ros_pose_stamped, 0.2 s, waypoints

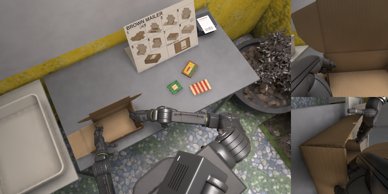R 465 -92 834, 67 -13 -73, 21 98 2, 10, tips 10 36 99, 12 60 105, 2 58 105, -10 55 102, -24 56 92. L 457 95 838, 19 -61 -77, -98 -8 -18, 81, tips 13 22 97, 17 -100 99, 4 -101 98, -10 -102 94, -24 -99 77. Base. Camera 145 100 2050, 28 -22 -93, -62 -78 0
right_pose: {position: {x: 0.4654, y: -0.0919, z: 0.8344}, orientation: {x: 0.102, y: 0.926, z: -0.032, w: 0.363}}
right_gripper: {position: 0.0103}
right_thumb: {thumb_x: 0.0102, thumb_y: 0.0362, thumb_z: 0.0993}
right_index: {index_x: 0.0125, index_y: 0.0597, index_z: 0.1046}
right_middle: {middle_x: 0.0020, middle_y: 0.0584, middle_z: 0.1051}
right_ring: {ring_x: -0.0105, ring_y: 0.0549, ring_z: 0.1017}
right_little: {little_x: -0.0237, little_y: 0.0557, little_z: 0.0922}
left_pose: {position: {x: 0.4571, y: 0.0948, z: 0.8377}, orientation: {x: 0.671, y: -0.658, z: 0.300, w: 0.164}}
left_gripper: {position: 0.0806}
left_thumb: {thumb_x: 0.0128, thumb_y: 0.0221, thumb_z: 0.0966}
left_index: {index_x: 0.0172, index_y: -0.0998, index_z: 0.0992}
left_middle: {middle_x: 0.0036, middle_y: -0.1012, middle_z: 0.0982}
left_ring: {ring_x: -0.0104, ring_y: -0.1019, ring_z: 0.0945}
left_little: {little_x: -0.0238, little_y: -0.0987, little_z: 0.0772}
base: {forward: 0.0000, left: 0.0000, turn_left: 0.000}

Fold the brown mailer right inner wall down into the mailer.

right_pose: {position: {x: 0.4659, y: -0.0949, z: 0.8271}, orientation: {x: 0.101, y: 0.929, z: -0.042, w: 0.354}}
right_gripper: {position: 0.0000}
right_thumb: {thumb_x: 0.0169, thumb_y: 0.0592, thumb_z: 0.0856}
right_index: {index_x: 0.0164, index_y: 0.0357, index_z: 0.0965}
right_middle: {middle_x: 0.0036, middle_y: 0.0456, middle_z: 0.1008}
right_ring: {ring_x: -0.0098, ring_y: 0.0500, ring_z: 0.1004}
right_little: {little_x: -0.0236, little_y: 0.0556, little_z: 0.0922}
left_pose: {position: {x: 0.4583, y: 0.0939, z: 0.8370}, orientation: {x: 0.671, y: -0.658, z: 0.299, w: 0.164}}
left_thumb: {thumb_x: 0.0129, thumb_y: 0.0218, thumb_z: 0.0972}
left_index: {index_x: 0.0177, index_y: -0.1028, index_z: 0.0967}
left_middle: {middle_x: 0.0032, middle_y: -0.1016, middle_z: 0.0977}
left_ring: {ring_x: -0.0097, ring_y: -0.1018, ring_z: 0.0944}
left_little: {little_x: -0.0235, little_y: -0.0981, little_z: 0.0776}
base: {forward: -0.0001, left: 0.0000, turn_left: 0.000}
